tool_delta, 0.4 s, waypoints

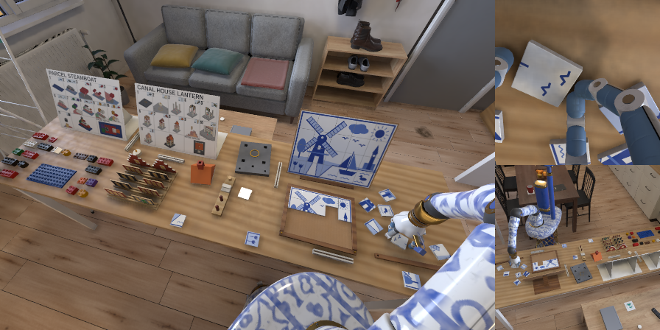R 553 775 241, 2 100 -1, -78 2 62, 40, tips 0 -71 147, 6 2 146, -6 2 146. Base. Head 45 54. Camera 789, 0 81 59, 100 0 0

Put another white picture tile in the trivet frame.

R500500500500500500481t500507501i495499498m505500498 B500500500
